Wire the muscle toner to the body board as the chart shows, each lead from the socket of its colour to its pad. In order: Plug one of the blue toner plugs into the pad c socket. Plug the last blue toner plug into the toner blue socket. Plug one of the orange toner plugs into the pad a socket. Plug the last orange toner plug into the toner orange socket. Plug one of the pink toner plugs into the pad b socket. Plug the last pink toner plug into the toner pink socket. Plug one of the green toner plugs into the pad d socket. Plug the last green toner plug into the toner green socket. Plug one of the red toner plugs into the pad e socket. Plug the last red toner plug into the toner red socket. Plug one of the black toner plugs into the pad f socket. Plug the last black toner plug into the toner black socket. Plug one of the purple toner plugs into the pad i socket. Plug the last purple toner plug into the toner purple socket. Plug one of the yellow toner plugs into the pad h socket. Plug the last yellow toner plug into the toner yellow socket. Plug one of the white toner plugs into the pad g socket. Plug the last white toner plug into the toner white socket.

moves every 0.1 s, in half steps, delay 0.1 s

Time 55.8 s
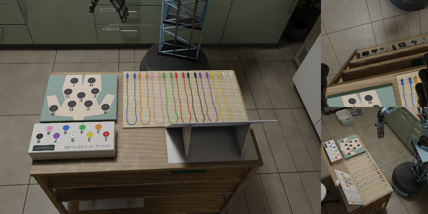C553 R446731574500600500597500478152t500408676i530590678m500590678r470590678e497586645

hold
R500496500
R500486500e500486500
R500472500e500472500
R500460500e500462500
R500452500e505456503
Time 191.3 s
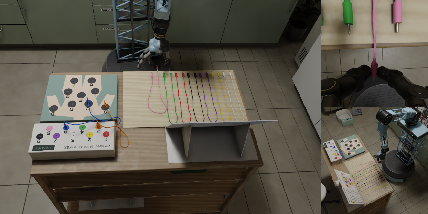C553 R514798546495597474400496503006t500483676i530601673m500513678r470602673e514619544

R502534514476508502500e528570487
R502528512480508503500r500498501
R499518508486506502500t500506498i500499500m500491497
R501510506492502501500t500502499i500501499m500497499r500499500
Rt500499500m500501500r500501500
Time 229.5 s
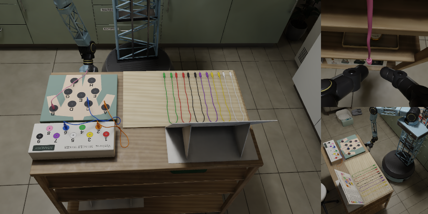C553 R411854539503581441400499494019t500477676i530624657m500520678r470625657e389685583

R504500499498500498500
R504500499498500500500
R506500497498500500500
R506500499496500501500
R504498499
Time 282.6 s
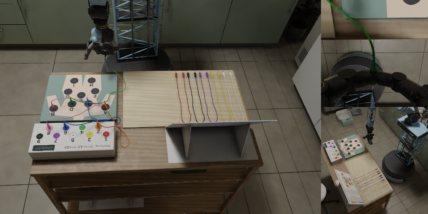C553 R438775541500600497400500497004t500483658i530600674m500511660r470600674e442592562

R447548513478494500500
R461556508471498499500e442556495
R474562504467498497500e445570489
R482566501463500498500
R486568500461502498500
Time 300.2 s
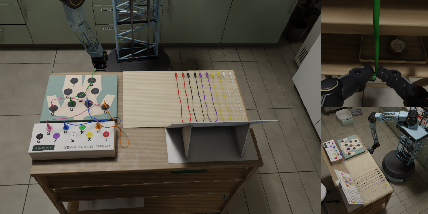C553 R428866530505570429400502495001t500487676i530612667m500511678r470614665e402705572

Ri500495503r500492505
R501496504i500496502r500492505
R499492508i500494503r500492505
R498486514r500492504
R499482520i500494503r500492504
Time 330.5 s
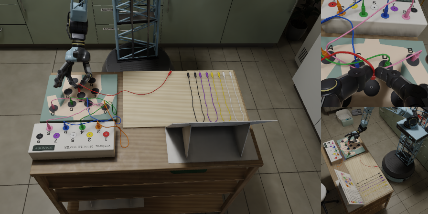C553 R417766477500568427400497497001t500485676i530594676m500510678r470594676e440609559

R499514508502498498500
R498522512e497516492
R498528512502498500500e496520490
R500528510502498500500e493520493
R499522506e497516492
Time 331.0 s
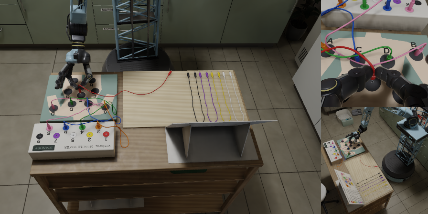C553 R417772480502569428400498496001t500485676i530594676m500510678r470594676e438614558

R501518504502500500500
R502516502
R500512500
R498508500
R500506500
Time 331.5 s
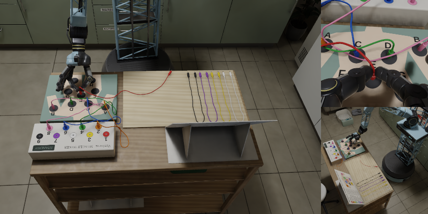C553 R417775481502570428400498495001t500485676i530594676m500510678r470594676e437617556

hold
hold
hold
R500506500500502500500
R502508500498502502500
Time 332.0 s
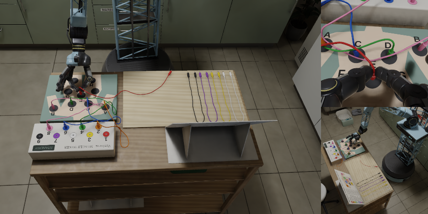C553 R417776480502570428400498496001t500485676i530594676m500510678r470594676e437617556

R502514502498502502500
R502520502
R498522502
R498526502
R500526500
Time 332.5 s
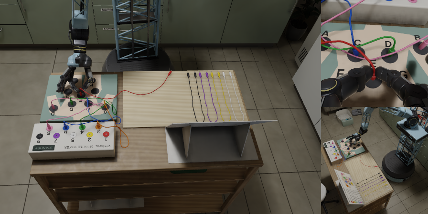C553 R417779480500569427400497497001t500486675i530594676m500510677r470594676e438620554

R500522502
hold
hold
R500512502
R500502502i500501500r500501500
R500500502t500503499i500508497m500493497r500508497
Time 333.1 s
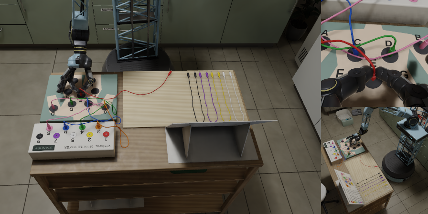C553 R417778480500569427400497497001t500486675i530594676m500510677r470594676e438620554

Rt500497500i500520489m500503499r500519490
Rt500492500i500522487m500510500r500523486
Rt500492501i500519487m500510501r500519487
Rt500493501i500514489m500509501r500514489
Rm500504501
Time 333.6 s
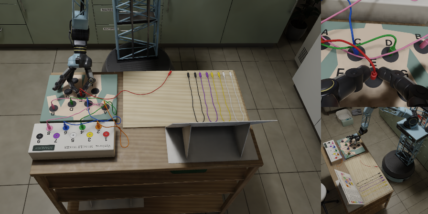C553 R417779481500569428400497497016t500479676i530618662m500519678r470618662e438620554

Rt500499500m500501500r500505496
hold
hold
R499494506
R500486514
R502470522e506468513
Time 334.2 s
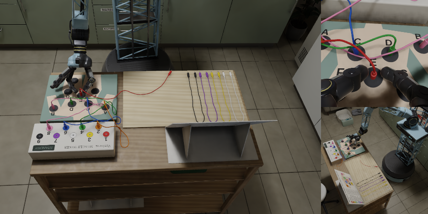C553 R417778481500569428400497497020t500477676i530624657m500521678r470625657e438619555

R503456528e511454518
R508436525
R513422520
R516416514
R516420510
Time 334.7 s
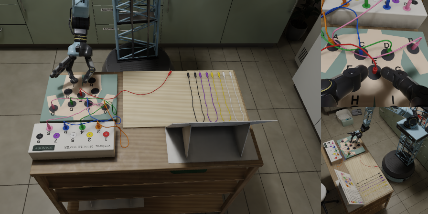C553 R419761488500569428400497497020t500477676i530624657m500521678r470625657e442601564

R511438504
R507460503
R504482499e510484511
R502494500
hold
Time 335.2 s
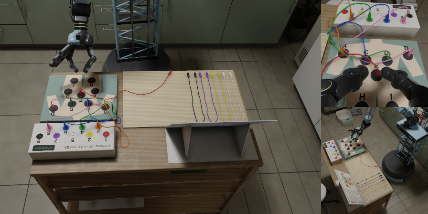C553 R421750489500569428400497497020t500477676i530624657m500521678r470625657e445593569

hold
R500500500
hold
hold
R500500500
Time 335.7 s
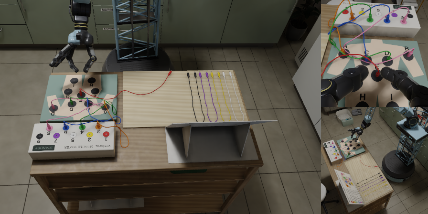C553 R421749489500569428400497497020t500477676i530624657m500521678r470625657e445593569

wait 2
Rt500496501m500503501
Rt500480506m500520505
Rt500460507m500544506
Rt500442502m500555501
Rt500445495m500551495
hold
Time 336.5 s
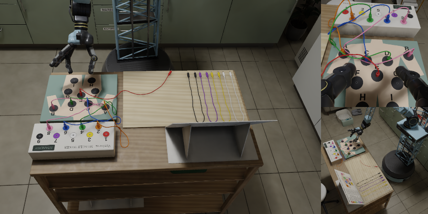C553 R422749489500569428400497497090t500445683i530624657m500558685r470625657e445593569

Rt500481494
Rt500492497
Rm500502499
R504500501t500501499m500498499
R511500502502502500500t500506500m500494500
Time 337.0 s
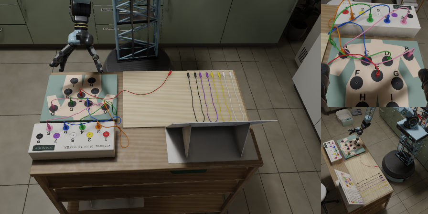C553 R422749489500569428400497497152t500408676i530624657m500590678r470625657e445593569

R521498507504504499500t500509500m500491500
R530498509506504499500t500510499m500490500
R541500514508504499500t500509499m500489499
R552500518510506500500t500508499m500489499
R562498522512508500500t500507500m500489500
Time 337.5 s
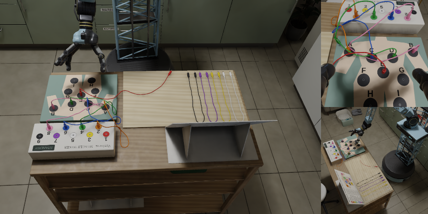C553 R429750492498573431400498500130t500421676i530624657m500575678r470625657e453589569

R571498525512508498500t500507500m500490500
R575498524514508498500t500507500m500489500e571478503
R575498524514508500500t500507500m500489500
R579498526514510500500t500508499m500488500
R578498528516510497500t500508499m500488500
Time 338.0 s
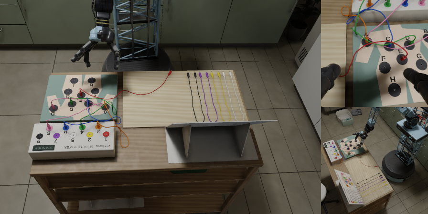C553 R449749498494580441400499508104t500431676i530624657m500559678r470625657e472583570

R575498524516510497500t500509500m500488498
R575500526516510499500t500509500m500488493
R577502524516510499500t500509500m500488488
R575504524516508497500t500510500m500489485
R571508523516508497500t500509500m500490489
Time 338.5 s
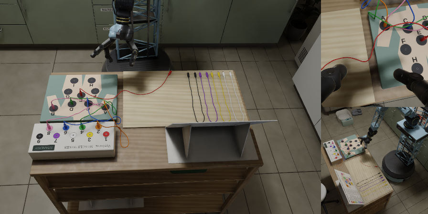C553 R470749505491588453402500518073t500442676i530624657m500539669r470625657e490579574

R568512521515510495500t500510497m500490494
R570518521515510495500t500511492m500490498
R566522522515508495500t500512486m500494499
R564524522515508495500t500511484m500494499
R564526520515508495500t500510489m500495500
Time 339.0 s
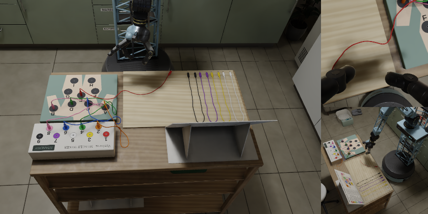C553 R489754512492594467404501526043t500459667i530624657m500526660r470625657e504581574

R564526520513508496500t500508494m500496500
R562528522515508493500t500507498
R562526522515510493500t500506500
R562526520515510493500t500505501
R564528520515508493500t500501501e518522487
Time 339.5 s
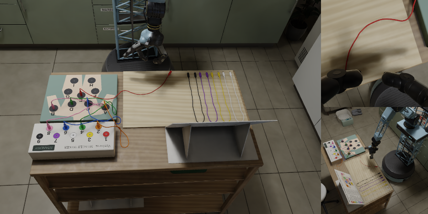C553 R504761517494598479406502534028t500470657i530624657m500522660r470625657e513585572

R562528520515508493500t500502499i500499502m500496498r500498502e514522486
R556526519515508493500t500501500i500501500m500501500r500500499e514522484
R552526518513506494500m500501500r500500499e512522484
R545526515512506496500t500503499i500499501m500498499r500499501e510524484
R536526512510506496500t500502500i500500499m500501500r500501499e507524483
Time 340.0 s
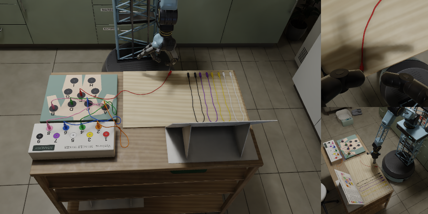C553 R521768522498600493409501542025t500473658i530624657m500521660r470623658e519591568

R528522508508504497500m500499500
R519522507t500502501m500502501
R515522508504500497500i500505496m500501501
R511522504i500505496
R507522503
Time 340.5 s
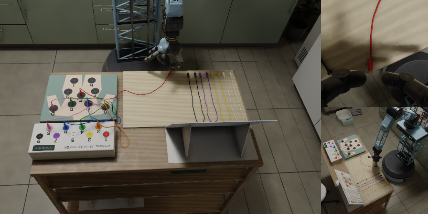C553 R529776525500600500411501545022t500476658i530621660m500521660r470624657e521598564

R507522503500500500500i500502498
R507518503
R507518503
R505516503
R504512501
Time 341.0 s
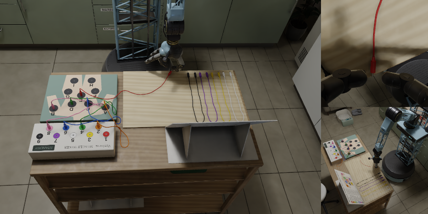C553 R531781526500600500411500545022t500476658i530624657m500521660r470624657e523602562

R504508501
R502506502
R500504502
hold
R500500500
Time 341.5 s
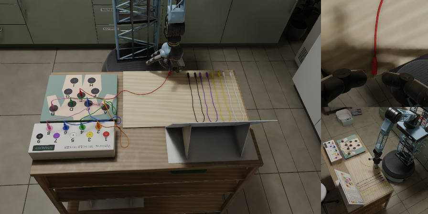C553 R531783526500600500411501545022t500476658i530625657m500521660r470624657e524604561

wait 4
R498500500
hold
hold
hold
R500508502
R501516504
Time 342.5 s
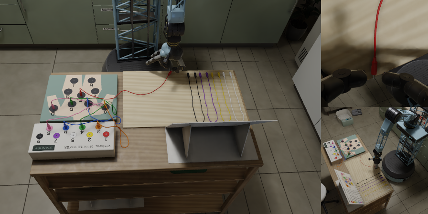C553 R531783526500600500411501545022t500476658i530625657m500521660r470624657e524604561

R501526504500500502500
R500532502
R500530502
R500524502
R500514502
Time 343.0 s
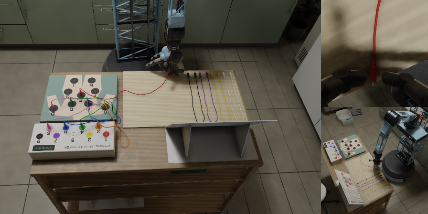C553 R531791527500600500411500545022t500476658i530625657m500521660r470624657e526611557

R500510502
hold
hold
Rt500502500m500498500
Rt500505500m500495500
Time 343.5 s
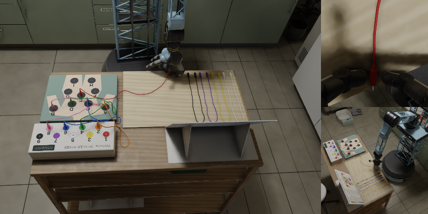C553 R531793527500600500411500545021t500476658i530625657m500521660r470624657e526612557

hold
Rt500504500m500495500
Rt500504500m500495500
Rm500495500
Rt500504500m500495500
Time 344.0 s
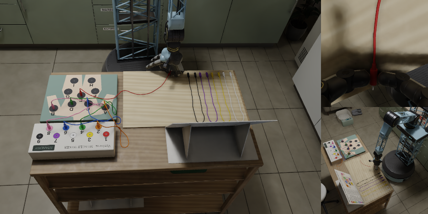C553 R532793527500600500411500545008t500482658i530625657m500514660r470624657e526612557

Rt500504500m500495500
Rt500500499i500499501m500498499r500499501
Rt500501498i500494505m500496497r500497503
Ri500493506r500494505
R500496500t500504498i500493506m500494497r500492506
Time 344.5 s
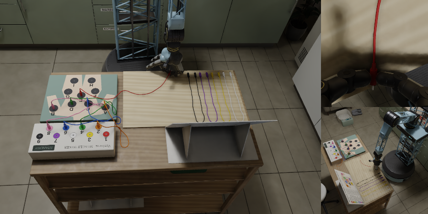C553 R531793527500600500411500545006t500483658i530622659m500512660r470623658e526612557

R500492500i500492506m500495498r500492506
R500486500i500492506r500492506
R500482500i500492506r500493505
R498480500i500492505r500492505
R498480500r500492505
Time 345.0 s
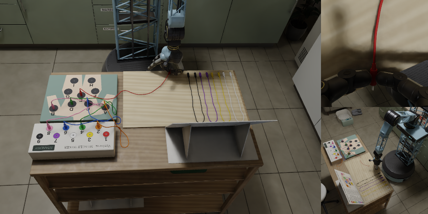C553 R532789527500600500411500545005t500483658i530611668m500512660r470611667e526609558

R500484500
R500490500i500496502r500495503
R500496500i500496502r500495503
hold
Ri500496502r500496502
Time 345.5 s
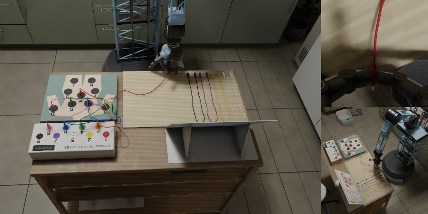C553 R531786527500600500411500545005t500483658i530602673m500512660r470602673e526606560

hold
R500500498
R493498493500498500500
R482496487500496500500
R468494475500494500500
R455492463500490500500
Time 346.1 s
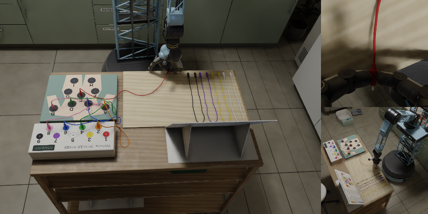C553 R528786524499600500409500542005t500483658i530600674m500512660r470600674e523606559

R444490452500488500500
R436488446500486498500e429500477
R432488444500486498500e427502477
R432488442500486500500e434504482
R434488444500486500500e439506484
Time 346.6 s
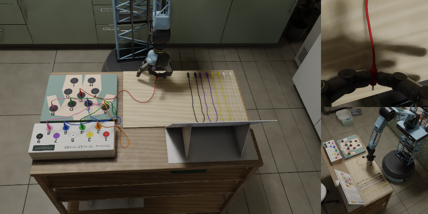C553 R510783510500600500405500530005t500483658i530600674m500512660r470600674e506607554

R434488442500486500500e441506485
R432488442500486500500
R432488444500486500500
R434488444500486500500
R434488446500486500500
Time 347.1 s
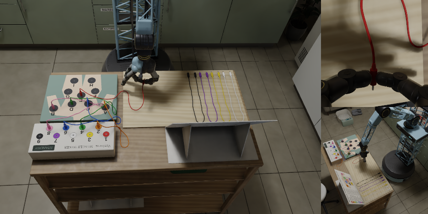C553 R492779494500600500401500517005t500483658i530600674m500512660r470600674e490609550

R439492459498486500500
R446496478498486500500
R461504508500486500500
R472512537500486500500
R482520562498488500500
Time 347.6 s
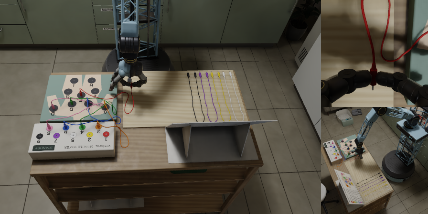C553 R479780492500600500400500503005t500483658i530600674m500512660r470600674e479610550

R488522577500488500500
R491522583500490500500e481488507
R493520582500494500500e483490507
R493518582502496500500e491492506
R495518580502496500500e497494505
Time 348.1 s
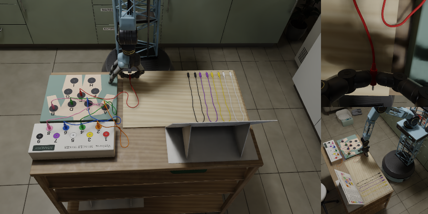C553 R477785514500600500400500494005t500483658i530601673m500512660r470600673e476607552

R493518580
R494522586
R495526582501504496500
R494530576499506494500
R496536559490506491500
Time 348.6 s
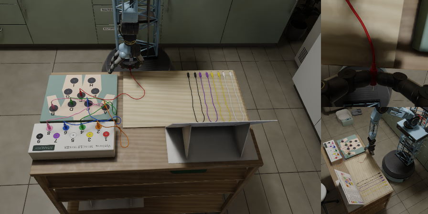C553 R476790535498600497400498492005t500483658i530602673m500512660r470600673e479607552

R494532539483504493500
R498534527475502496500
R501540518469502495500
R502550510466502493500
R499550504464500492500e463588461
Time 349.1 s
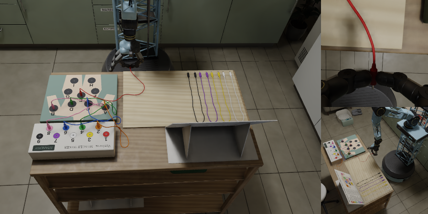C553 R475798541500597475400498494005t500483658i530604672m500512660r470600673e477614548

R499540504466498493500e470588466
R501532504471498497500e473582474
R500522502479500497500e481562483
R500514502486500498500
hold
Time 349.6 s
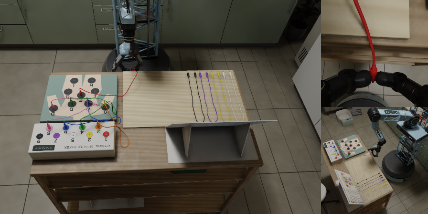C553 R475807541503587451400500494004t500484658i530600674m500511660r470600673e470637539

hold
hold
hold
R500500500
hold
Rt500498504i500504498m500504506r500504498
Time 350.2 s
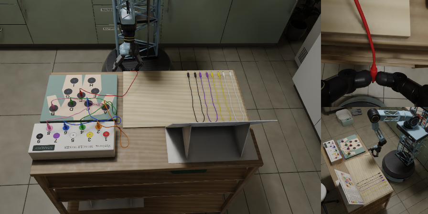C553 R475808541503587450400500493004t500484658i530600674m500511660r470600673e470638539

Rt500471520i500512493m500530519r500511494
Rt500445522i500518488m500554521r500516490
Rt500434514i500518488m500566512r500519487
Rt500449502i500514489m500549501r500516488
Rt500471497i500509493m500526497r500509493
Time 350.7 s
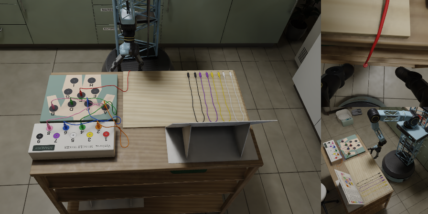C553 R475808541503587450400500493114t500431681i530619662m500569682r470618663e470638539

Rm500514497r500505496
Rt500494498i500505496m500508498
Rt500495499i500502498r500501499
Rt500494498
Rt500497499
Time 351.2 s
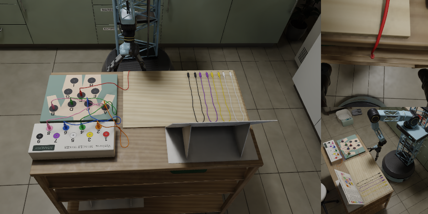C553 R475808541503587450400500493152t500410677i530625657m500590678r470625657e470638539

Rt500501499m500498500
Rt500505499m500495500
Rt500508499m500492500
R500500500500502500500t500510500m500490500
R500498498t500510500m500490500
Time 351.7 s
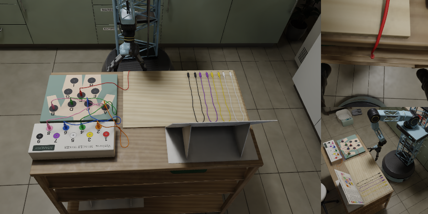C553 R475808541503587450400500493149t500413676i530625657m500585678r470625657e470638539

R500496498500502500500t500510500m500489500
R500496500502502500500m500489500
Rt500506500m500489500
R502498500500502502500t500506500m500489500
R502496500500502502500t500507500m500489500
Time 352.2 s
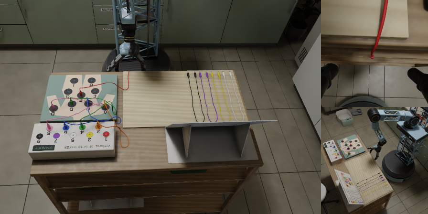C553 R475807541502587451400500495119t500425676i530625657m500568678r470625657e470637540

R502496500502502500500t500508499m500489499
R500496500502502500500t500508499m500489499
R500496498500502502500t500508499m500489500
R500496500500502502500t500508500m500489501
R500498500502502500500t500509500m500488500
